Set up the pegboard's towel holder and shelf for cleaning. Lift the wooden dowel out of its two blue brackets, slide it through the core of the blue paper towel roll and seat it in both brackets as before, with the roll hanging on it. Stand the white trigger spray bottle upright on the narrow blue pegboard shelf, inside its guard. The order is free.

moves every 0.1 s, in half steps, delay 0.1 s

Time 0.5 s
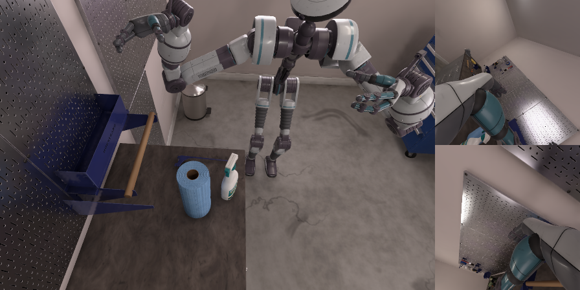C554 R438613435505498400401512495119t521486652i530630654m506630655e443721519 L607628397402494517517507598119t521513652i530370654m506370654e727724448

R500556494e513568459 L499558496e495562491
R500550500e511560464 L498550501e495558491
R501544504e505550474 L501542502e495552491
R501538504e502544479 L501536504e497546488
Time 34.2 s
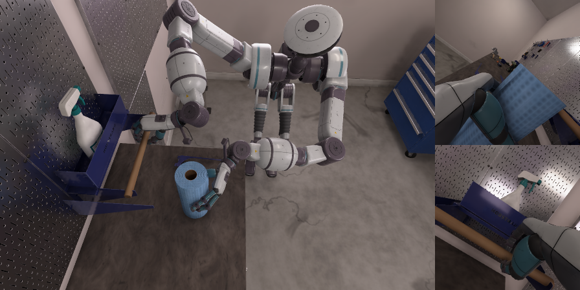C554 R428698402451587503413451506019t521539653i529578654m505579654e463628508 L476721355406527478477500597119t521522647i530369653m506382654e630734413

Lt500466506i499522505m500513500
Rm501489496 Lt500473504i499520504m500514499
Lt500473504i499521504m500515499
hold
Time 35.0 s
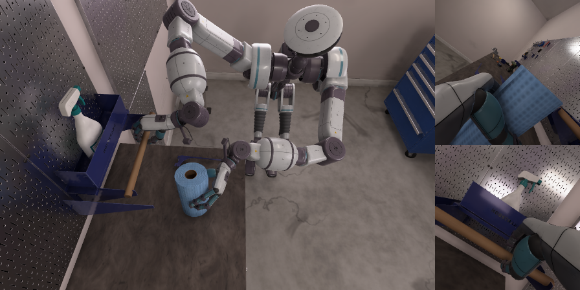C554 R428698402451587503413451506019t521539653i529578654m506578654e463628507 L476720355406527478478500597098t521506652i530384657m506393654e630734413

R502498499
hold
hold
R500492500 L498486501e502472493
R500484500 L498468501e506440486
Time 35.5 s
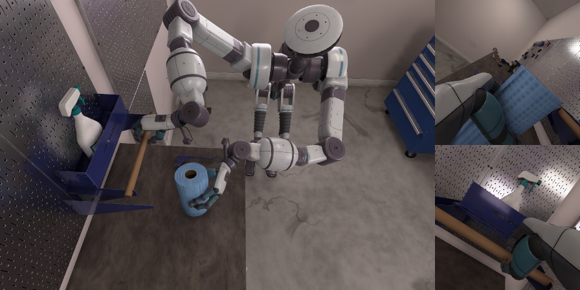C554 R428697402451587503413451506019t521539653i529578654m506578654e463628508 L476720356406528478478500597096t520506652i530385658m506393654e630732412

R501476502 L499442498493500498500e511406480
R501472504 L503430497483502492500t503478503i499510501m501505500e511386480
R503466503 L504432493474502489500e513388486
R503464503 L503444489467502486500e509420493
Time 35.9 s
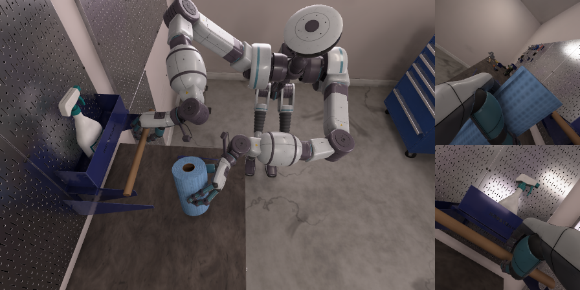C554 R428692402451587503413451506019t521539653i529578654m506578654e464626509 L476707355407529476478511597097t520506652i530386658m506393655e632712409

R506466507500498500500 L501458487465504485500e503452497
R507466510500496500500 L501464487465504485500e506468498
R512466520498494501500 L501468489463504486500e506472498
R518466526498492501500 L500464492463504488500
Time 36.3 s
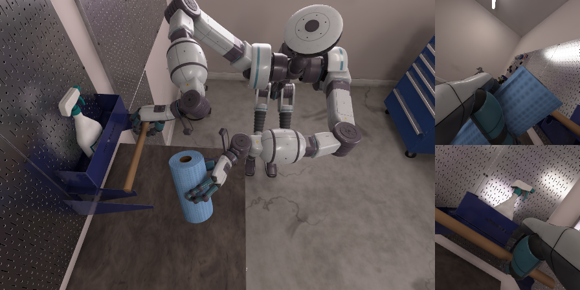C554 R429685404451587502413451504019t521539653i529578654m506578654e464624514 L476700351410532470484538591097t520507652i529386658m506394655e633703408

R522468533500490500500 L500466494463504488500t503477503i499508501m500504500e502494499
R523470537500488500500 L500464492463504486500e506492500
R525474537500488500500 L501468487465506485500e504484499
R525474537500490500500 L500464485465506485500e502476499
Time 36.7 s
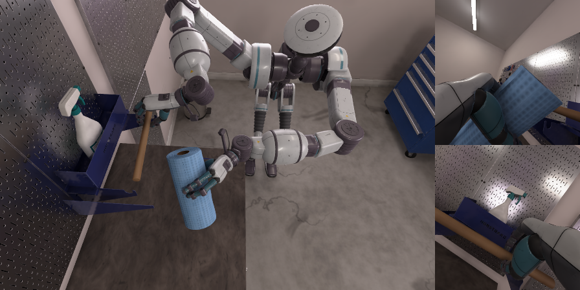C554 R435678412451587497413451496019t521539653i529578654m506578654e463624525 L476692349412533464493565576097t521507652i529386658m506394655e634700408

R527474536500490500500 L501462487465506485500e506474500
R529472536500490500500 L501458487465504485500e502470501
R529472536500490500500 L500458485465504485500e501470502
R528470534500490500500 L499456484464506483500e503466503
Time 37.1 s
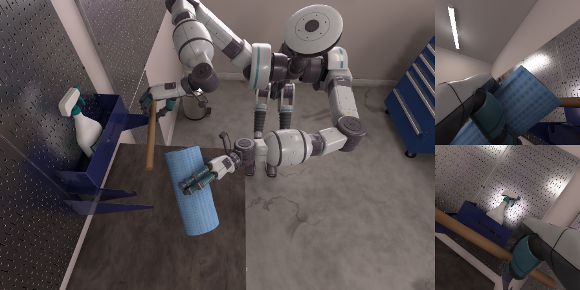C554 R440673419451587494414450490019t521539653i529578654m506578654e463624536 L476685346415532459502581559097t522507652i529386658m506394655e634694409

R528474534501490498500 L499456484466506483500e501466504
R528472534501490498500 L499452484466506483500e499466504
R528474534500490500500 L499450484465506481500
R530474533500490500500 L499452484465504481500
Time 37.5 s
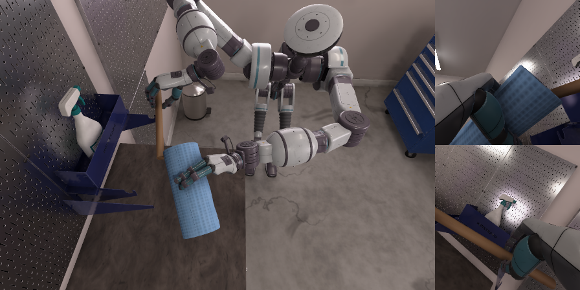C554 R446668425452587491415451483019t521539653i529578654m506578654e463624546 L476676342417533455517591537097t522507652i529386658m506394655e634687410

R530472531500490500500 L499446482467504480500
R530472531499490498500 L499448482469506480500
R525476528499492498500 L499452484472504483500t500478502i500507501m500503500e491490505
R521482521500494500500 L499464488478504488500e488496503
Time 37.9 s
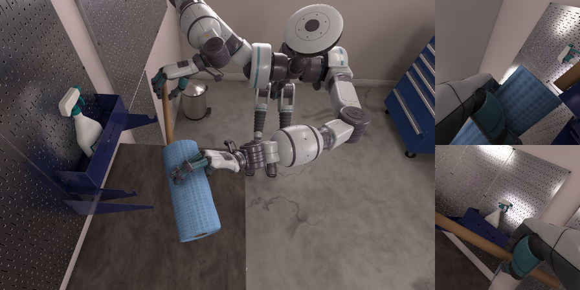C554 R451663432453587487416451478019t521538653i529578654m506578654e463626554 L476666338420534450531594515097t522507652i529386658m506394655e632683411

R512490511e506500515 L498478494488502493500e492498502
Le498500501
L502496499
R500500500
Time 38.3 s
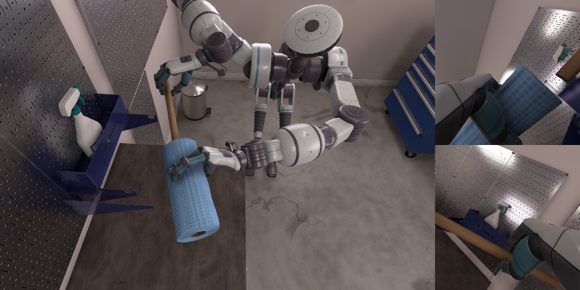C554 R453662433452587487416451476019t521538653i529578654m506578654e464626556 L475663337421534449534594510097t522506652i529385658m506393655e631683411

hold
hold
hold
R502498501
Lt499479502m500504500
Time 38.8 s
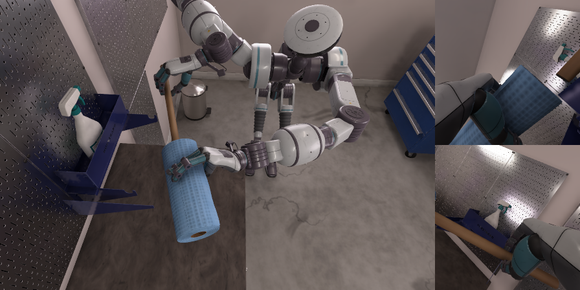C554 R453661433452587487416451476019t521538653i529578654m506578654e464626556 L475663337421534449534594510097t522506652i529385658m506393655e631683411

hold
L501496502
hold
R500492500498498499500
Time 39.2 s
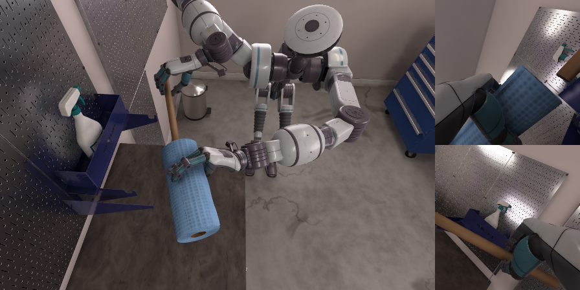C554 R453661433452587487416451476019t521538653i529578654m506578654e464626556 L475663337421534449534594510097t521506652i529385658m506393655e631683411

R502484499493496498500 L501500502
R506482498491496498500 L499500504
R506490492 L498498509
R506496484 L499498511
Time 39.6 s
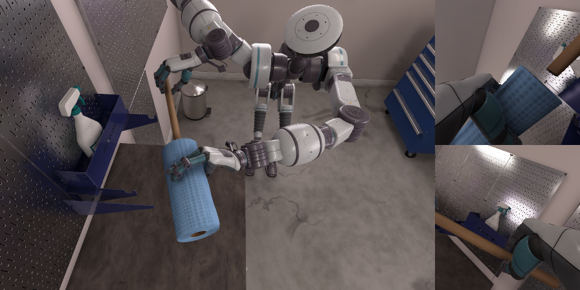C554 R454659432454587482416451477019t521538653i529578654m506578654e463627557 L475663338421534449534594510097t521506652i529385658m506393655e631682411

R506500476 L499498513
R508500471 L497500518
R511500466 L494498523e503480503
R513500457 L493498527e504474505
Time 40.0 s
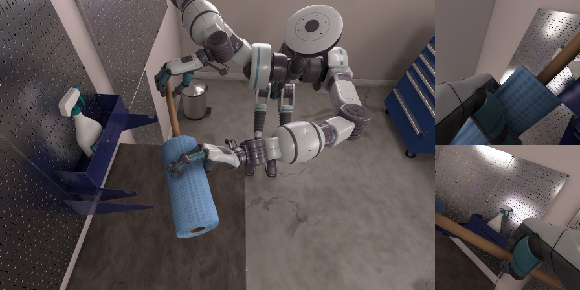C554 R455659426454587483416451477019t521538653i529578654m506578654e464624551 L474663341421534449533594510097t521506652i529385658m506393655e632679411

R514500448 L493498533e504472505
R517502443 L493500535t498479502i500507501e504472505
R517500441 L493498535e506472507
R516500439e506488440 L491498536e502480506
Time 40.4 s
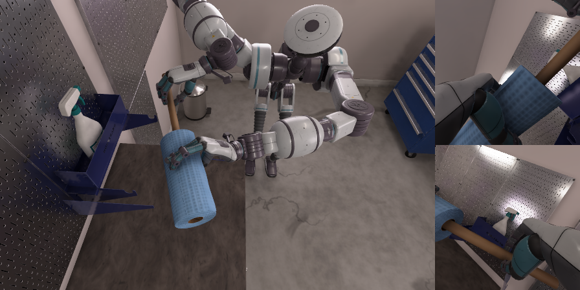C554 R458659414454587483416451477019t521538653i529578654m506578654e468619540 L473663348421533449533594510097t520506652i529385658m506393655e633674412

R517502441e490508434 L489500536e501494502
R515504442e495506437 L489496536e500498500
R512506440e508494442 L489498534e501492502
R516504448e517486449 L493498533e499484504
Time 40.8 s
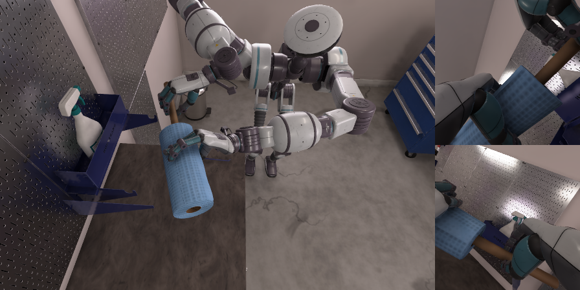C554 R461660402454587483416451476019t521538653i529578654m506578654e468618526 L470663355421534449534594510097t520506652i529385658m506393655e633673413

R515502458e507496459 L497498528e499484504
R509502474498498499500e496508472 L497498519t501480502e501492502
R501502489e492510488 Le499496502
hold
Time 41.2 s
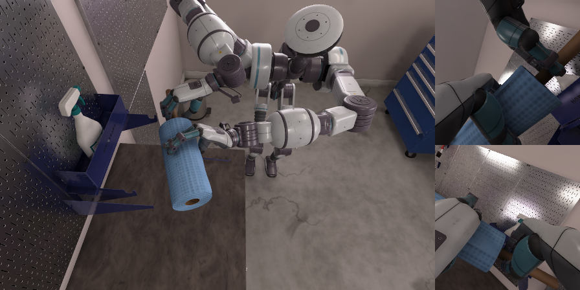C554 R463661395454587482416451476019t521538653i529578654m506578654e469618519 L470662359421534449533594510097t521506652i529385658m506393655e633671413

L501498502
hold
hold
Rt503524492i500485495m500493497
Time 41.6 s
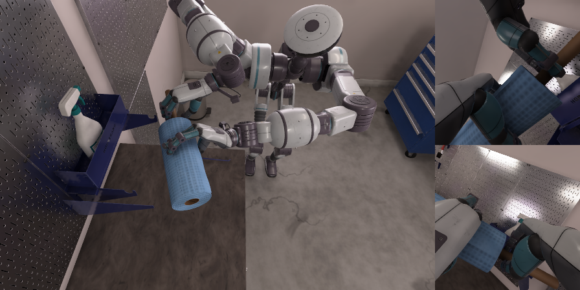C554 R463661396454587482416451476019t521538653i529578654m506578654e469619520 L470662359421534449533594510097t521506652i529385658m506393655e633671413

Rt501508498i500495499m500497499
Rt500499500i500501500m500501500
hold
Ri500501500m500501500
Rt500500499i500501500m500501500
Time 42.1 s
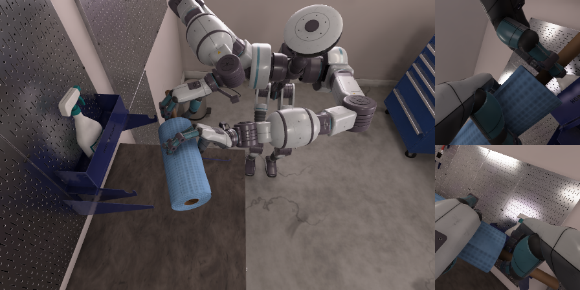C554 R463661395454587482416451476023t521536653i529579654m505579654e469619520 L470662359421534449534594510097t521506652i529385658m506393656e633671413

Rt500498500i500503500m500503500
Rt500493500i500507500m500507500
Rt500490500i500510500m500509500
Rm500508500
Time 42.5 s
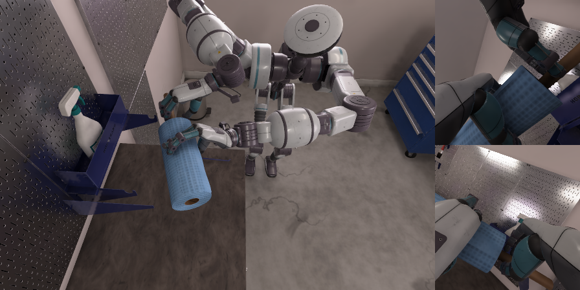C554 R463661395454587482416451476032t521532653i529584654m505584654e469619520 L470662359421534449534594510097t520506652i530385658m506393655e633671413

Rt500496500i500504500
hold
R501500502
R499500511
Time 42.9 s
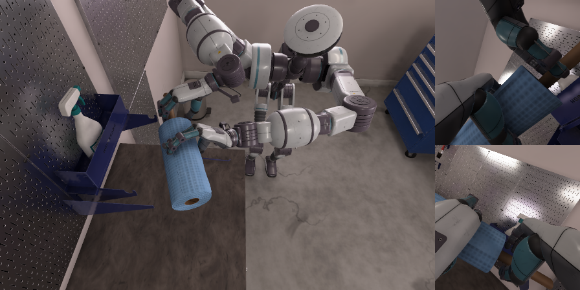C554 R463661396454587482416451476044t521526653i529590654m505590654e469619520 L470662359421534449534594510097t520506652i530385658m506393655e633671413

R494500524
R488498551 L501498502
R480498576
R474498599 Lt502480502m500504500
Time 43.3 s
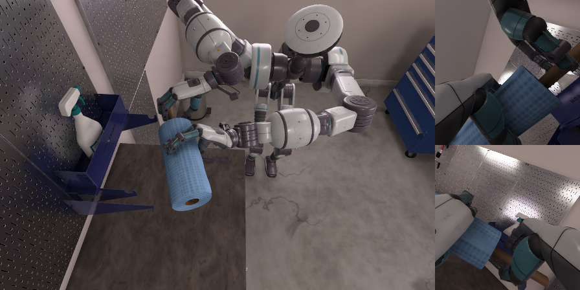C554 R462661403454587482416451476044t521526653i529590654m505590654e464622529 L470663359421534449534594510097t520506652i530385658m506393655e633671413

R470498608
R470498613
R472498608e471554597
R476500598e499526600
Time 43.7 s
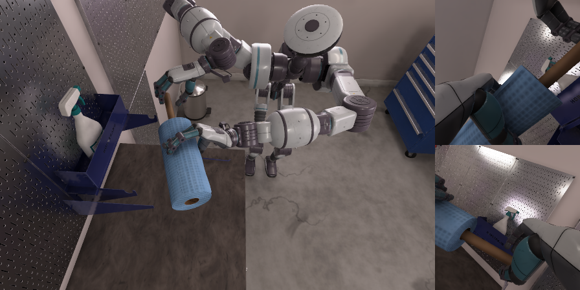C554 R456660425455587480416451476044t521526653i529590654m505590654e455635550 L470662359421534449534594510097t521506652i530385658m506393656e633671413

R476498584e514514592
R460496551502502501500
R442498514
R430502489
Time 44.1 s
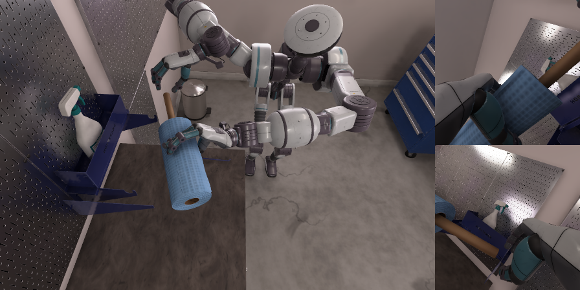C554 R449660439454587481416450476044t521526653i529590654m505590654e455640563 L470662360421533449533594509097t521506652i530385658m506393656e633671413

R436502479
R461500486
hold
hold
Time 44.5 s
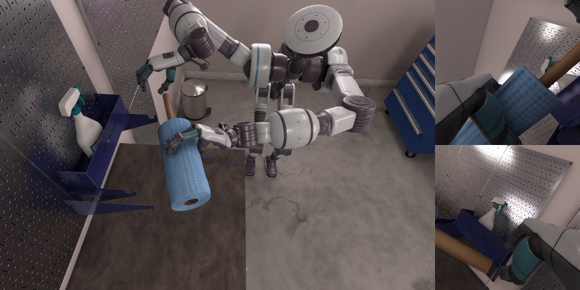C554 R437660436455587482416451476044t521526653i529590654m505591654e453643563 L469663359421534449534594510097t521506652i530385658m506393656e633671413

hold
R503506489
R508510477
R513508465
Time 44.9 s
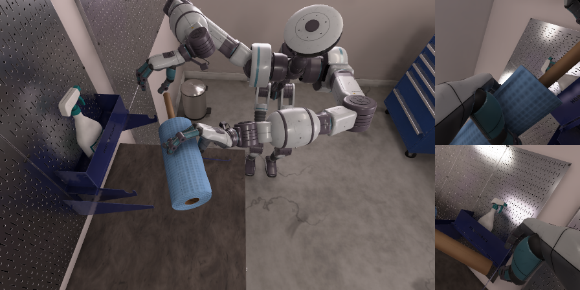C554 R438661435454587482416451476044t521526653i529590654m505591654e453642560 L470662359421534449534594510097t521506652i530385658m506393656e633671413

R516502454
R519500434e516458437
R524500416
R529500404
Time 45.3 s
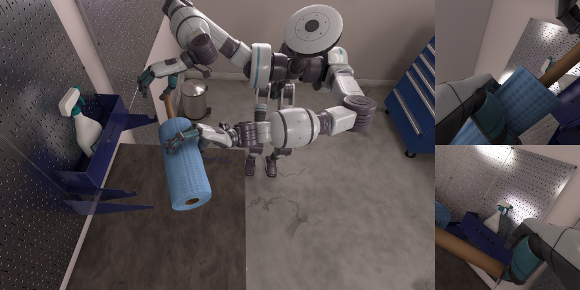C554 R442661424454587482416451476044t521526653i529590654m505591654e456633548 L470662359421534449534594510097t521506652i530385658m506393656e633671413

R530502400t501500501
R528502407
R523500421
R517498443
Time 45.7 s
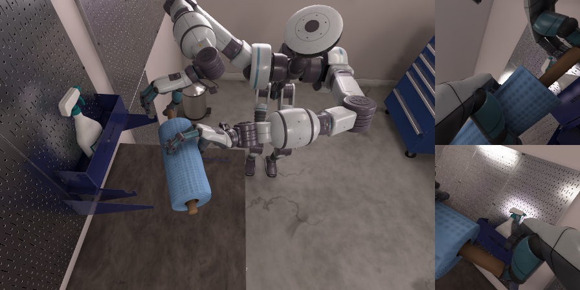C554 R447662403454587483416451476044t521526654i529590654m505591654e462625529 L470663359421534449534594510097t522506652i529385658m506393656e633671413

R512498463
R506498484t500500499
R501498496
hold
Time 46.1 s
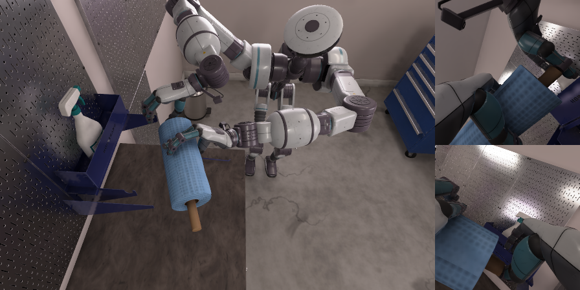C554 R450662396454587482416451476044t521526653i529590654m505591654e464623524 L470662359421534449534594510097t522506652i529385657m506393656e633671413

hold
hold
hold
R498484544e493502541 Lt499480502
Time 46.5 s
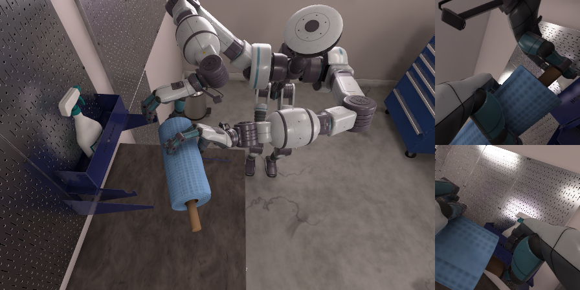C554 R450662396454587482416451476044t521526653i529590654m505591654e464623524 L470662359421534449533594510097t522506652i529385657m506393656e633671413

R495464585e486510581 L499500504
R500438602 L488506522498504499500
R508426593 L472516541497508497500
R512414578 L454530550499510496500e468510505
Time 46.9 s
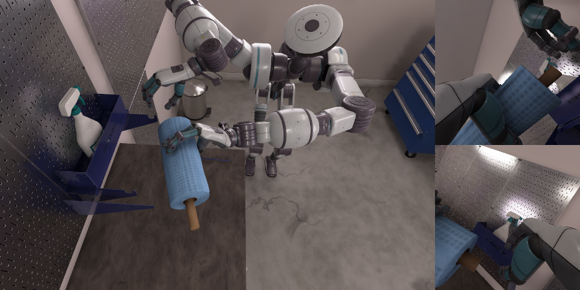C554 R449651414454587481416450476044t521526653i529590654m505591654e462625541 L467664363420534451535593508097t522506652i529385657m506393656e632673413

R508418564 L445536555500512494500e462512507
R503446541 L436538562500514494500e452518507
R501478516 L433534565498516494500e448524508
L431534563498516494500e445524511
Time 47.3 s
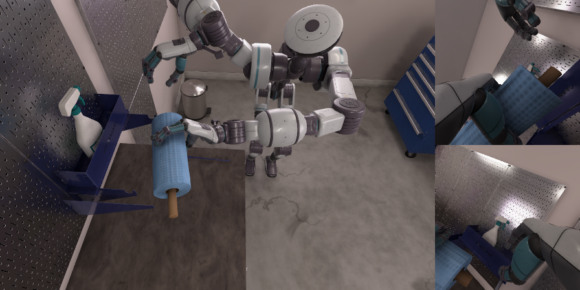C554 R451639423454587481416451476044t521526653i529590654m505591654e463625549 L454672376417537459539592505097t522506652i529385657m506393656e622676415

L431534559498514494500t498480502i500507501
L431532559498514494500
R502500501 L431530563498514494500
L431528563500514494500e435536520
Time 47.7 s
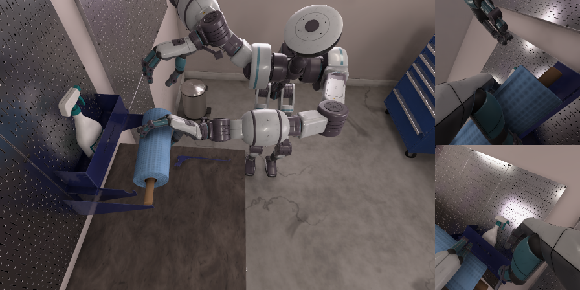C554 R451640423454587482416451476044t521526653i529590654m505591654e464624548 L439679389415541467543590500097t521506652i529385657m506393656e610683418

L432528561500514494500e438536522
L442524552499512496500e446542522
R500500500 L455522540499510496500e457536518
L477508521e476520511
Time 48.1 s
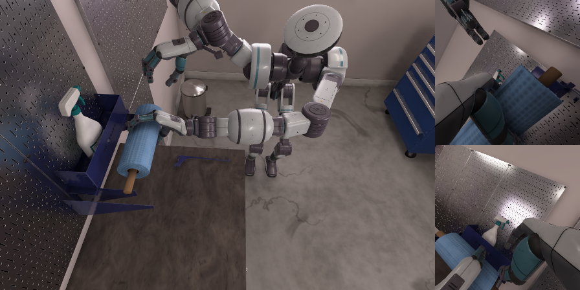C554 R450640423454587482416451476044t521526653i529590654m505591654e463624549 L425685400414544475547588496097t521506652i529385657m506393656e598691422

L494504508e488510503
Le500502500
Le502502499
Le502498499
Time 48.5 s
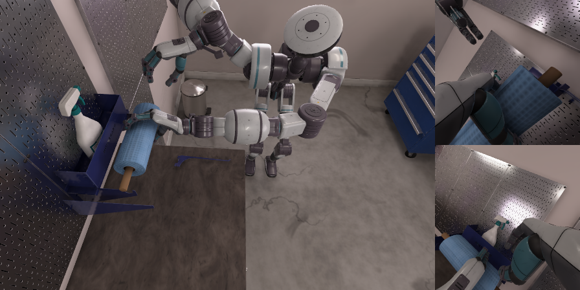C554 R451639423454587482416451476044t521526653i529590654m505591654e463625549 L425685401414544476546589496097t521506652i529385657m506393656e597692423

Le500494500
hold
hold
L502510499500502500500
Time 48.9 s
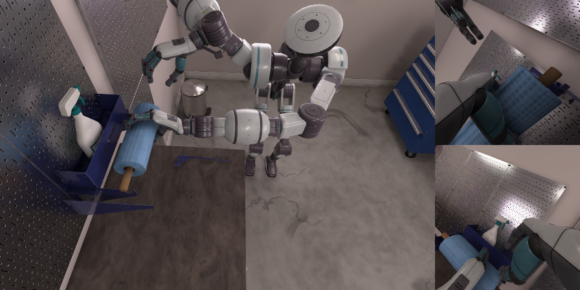C554 R450640423454587482416451476044t521526653i529590654m505591654e463624549 L425685401414544476546589496097t521506652i529385657m506393656e597692423

L502524499e499526496
L501530498e503524497
L500526500500500500500
L501522502
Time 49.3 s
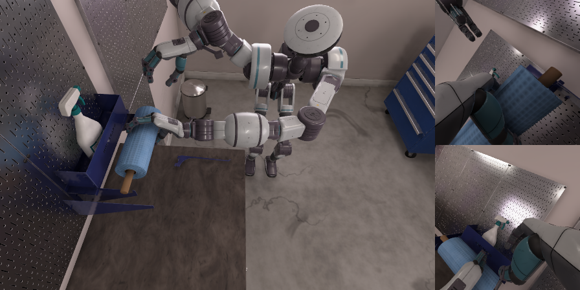C554 R450639423454587482416451476044t521526653i529590654m505591654e463624549 L425691400413544476546589496097t521506652i529385657m506393656e597697422

L501524504
L502526501
L502528499
L499526498
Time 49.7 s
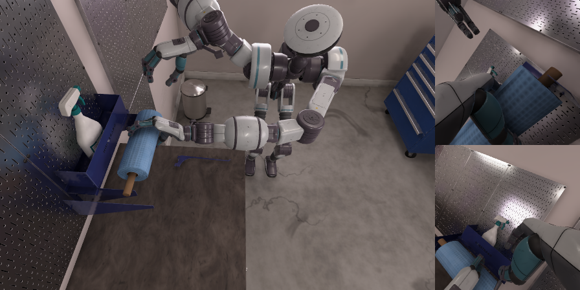C554 R451640423454587482416451476044t521526653i529590654m505591654e463624549 L425697401413544476546589496097t521506652i529385657m506393656e597702422

L500522500
L501512502
hold
hold
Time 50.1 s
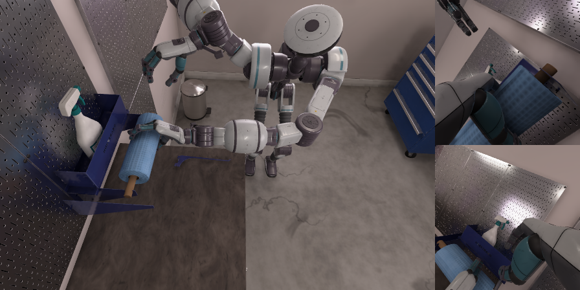C554 R451640423454587482416451476044t521526653i529590654m505591654e463624549 L425700401413544477546589496097t521506652i529385657m506393656e597705422

L500502500500500500500t500490502i500503501m500502500
Lt501500500i500499500m500501500
L500500500t500501500m500499500
hold
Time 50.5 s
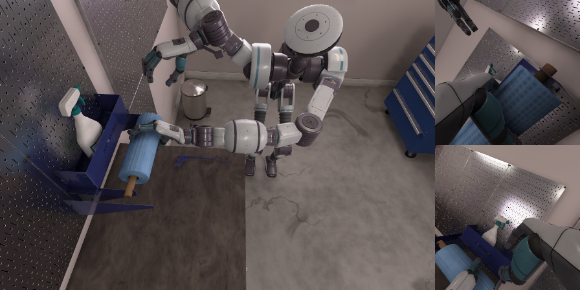C554 R451640423454587482416451476044t521526653i529590654m505591654e463624549 L425700401413544477546589497102t522508652i529382657m506391656e597706422

Lt499500500i500501500m500499500
Lt499500500i499500500
Lt499503500i500495498m500496500
Lt499503500i500487494m500488499
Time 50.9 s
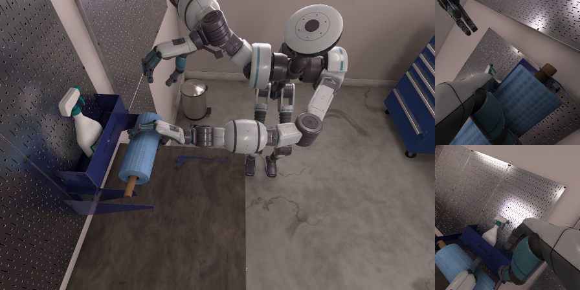C554 R451640423454587482416451476044t521526653i529590654m505591654e463624549 L425700401413544477546589497108t521512651i529379656m506388656e597706422

Lt500505499i501480491m500480498
Lt500506498i501478488m500480497
Lt500510496i501482489m500485496
Lt500508496i500492494
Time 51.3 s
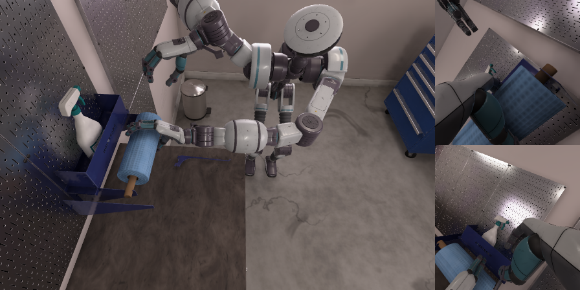C554 R451639423454587482416451476044t521526653i529590654m505591654e463624549 L425700401413544477546589496119t521522648i530354643m506364652e597706422

Lt500502499i500498499m500497498
Lt500498500i500502502
L505498503t502497501i500503502
L516496504t501497500i500503502
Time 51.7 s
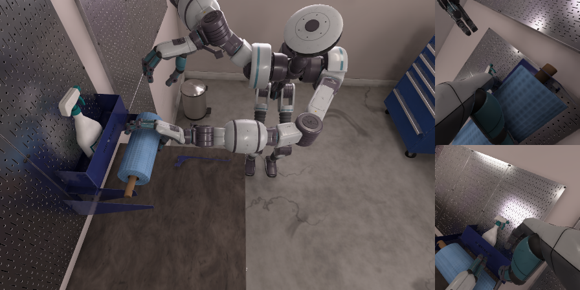C554 R451640423454587482416451476044t521526653i529590654m505591654e463624549 L426700401413544477546589496119t521522648i530355644m506363651e598705422

L529492506i500503502
L542490509i500503502e543460477
L557480511t499501500i500503502e557442473
L573470517i500503502e577426472
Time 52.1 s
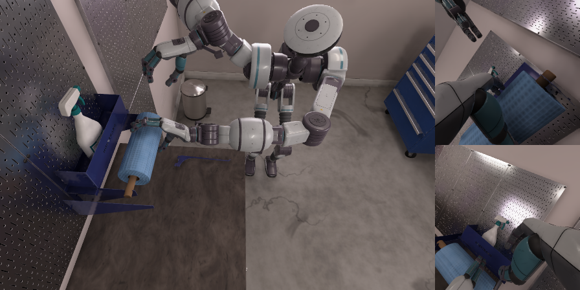C554 R450640423454587482416451476044t521526653i529590654m505591654e463625549 L434697403413544476546589496119t522520648i530359646m506363651e607697417

L583460522i500503502e584422474
Re502498499 L586456524i500503502e586422480
L579458521i500503502e575430487
L565470517e566446492
